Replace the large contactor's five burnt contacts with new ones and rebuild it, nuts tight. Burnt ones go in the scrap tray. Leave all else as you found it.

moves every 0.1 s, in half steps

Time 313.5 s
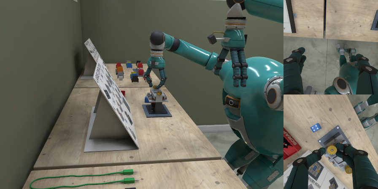C518 R521578527500600500594500465025t500478646i512520646m488520647e549534595 L573541430499600500485500599126t500575645i512426647m488426647e640506406

R500500497501386498500e494514495
R500502497498384499500
R501500498498384499500e497508500
R500500500500386500500
R501500498500394500500
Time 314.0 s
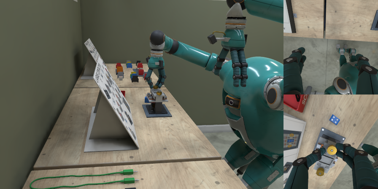C518 R521578527499600500577500564025t500478646i512520646m488520647e548538595 L573540430499600500485500599126t500575645i512426647m488426647e640506406

R501502498500432500500
R500500500500474500500
hold
hold
R500500500500502500500t500504500i500496500m500495500
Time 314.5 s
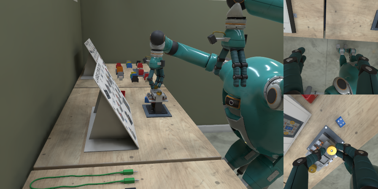C518 R521578527499600500562500579025t500478646i512520646m488520647e547539595 L573540430499600500485500599126t500575645i512426647m488426647e640506406

R500500500500504500500t500505500m500494500
R500500500500512500500t500505500i500496500m500497499
R498500499500524500500i500495500m500500499
R498500499500560500500t500501500i500500501m500497499e504488501
R500500500500594500500t500509497i500494498m500489497
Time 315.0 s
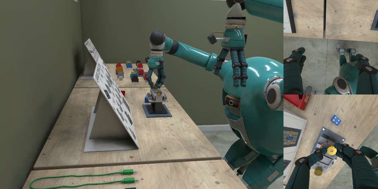C518 R521578527500600500584500554019t500482646i512517647m488520647e548538595 L573541430499600500485500599126t500575645i512426647m488426647e640506406

R500500500500610500500t500516493i500488495m500483494
R499500502500614500500t500523488i500482492m500478491e504486501
R500500500500616503500t500522489m500480492
R500500500500616503500i500484493e508482503
R500498500499616502500m500480492
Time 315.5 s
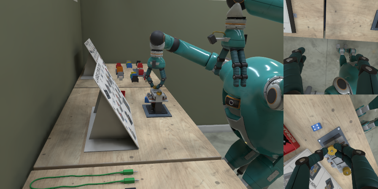C518 R522578528500600500588500453014t500485645i512515646m488518647e549534595 L573541430499600500485500599126t500575645i512426647m488426647e640506406

R498500499500616500500
R498500499502614501500e507482500
R498498499500614503500
R498500499500616503500
R498500499499616502500e507482498
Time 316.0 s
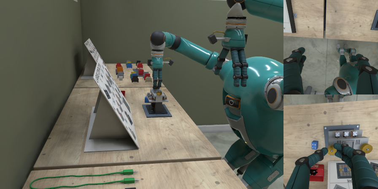C518 R522578528500600500502500400014t500484645i512515646m488517647e551531596 L573540430499600500485500599126t500575645i512426647m488426647e640506406

R498500499502616501500
R497500500502616501500e510478497
R496500499500616503500
R497500500500616503500
R497500500500616500500e510480497
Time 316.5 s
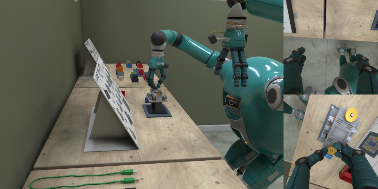C518 R523578527500600500413500450014t500484645i512514645m488517647e553526595 L573540430499600500485500599126t500575645i512426647m488426647e640506406

R497500500500616500500
R496498502502616501500
R496500502502616501500e511480496
R496500502502616501500
R498500503502616501500
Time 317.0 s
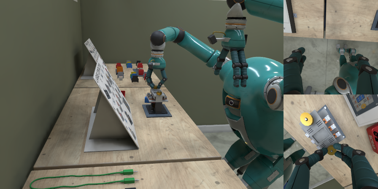C518 R522578526500600500415500552014t500484645i512514645m488517647e555521594 L573540430499600500485500599126t500575645i512426647m488426647e640506406

R498500503502614501500e512478497
R498500503502614501500
R499500502502616501500
R499500502500608500500e513478492
R500500503500568500500
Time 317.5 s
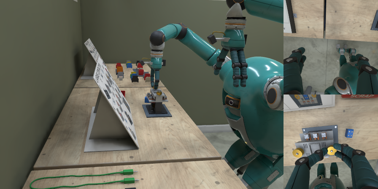C518 R522578526500600499498501600014t500484645i512514645m488517647e558515592 L573541430499600500485500599126t500575645i512426647m488426647e640506406

hold
R502500501500504500500
hold
hold
R502500501500498500500t500517493i500489496m500485495
R502500501500496500500t500506498i500496499m500495499
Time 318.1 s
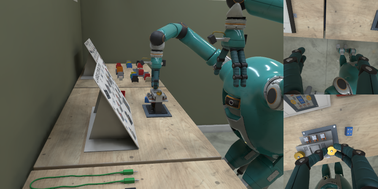C518 R522578526500600499502501600015t500484645i512514645m488517647e559514592 L573540430499600500485500599126t500575645i512426647m488426647e640506406

R502500501500488500500t500499500i500501500m500501500
R502500501500476500500t500498500i500502500m500502500
R502500501500440500500t500498500i500503500m500503500
R502500501500406500500
R502500501500390500500e490518507
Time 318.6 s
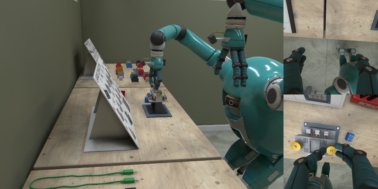C518 R522578526500600500461500592021t500480646i512518646m488520647e557517593 L573540430499600500485500599126t500575645i512426647m488426647e640506406

R502500501500386500500t500500499
R502500501500384497500
R500502503500384497500e491520506
R500500503500384500500
R500498503500386500500
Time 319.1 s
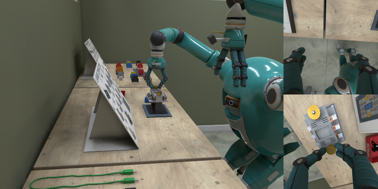C518 R522579527500600500400500510022t500480645i512518646m488521647e554522595 L573541430499600500485500599126t500575645i512426647m488426647e640506406

R499500502498386499500e492516504
R499502502498384499500i500499499
R499500502500384500500
R499500502501386498500e491516498
R497500500501386498500
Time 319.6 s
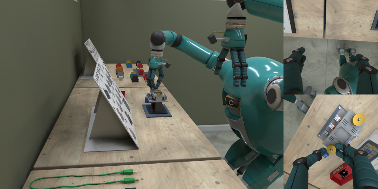C518 R522578528500600500443500418023t500480645i512519646m488521647e552527596 L573540430499600500485500599126t500575645i512426647m488426647e640506406

R498500499498384499500
R499500502498384499500i500498500e493516502
R499500502500386500500
R497500500500386500500
R498502499501384498500e494514498
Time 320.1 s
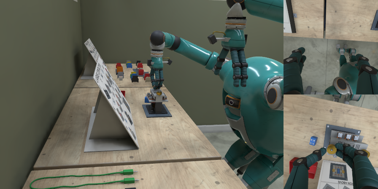C518 R522578528500600500544500410023t500480645i512519646m488521647e550532596 L573540430499600500485500599126t500575645i512426647m488426647e640506406

R498500499501384498500
R498498499500386500500i500497499
R498500499498386499500e494512495
R500500497498384499500i500497499
R500500497500384500500
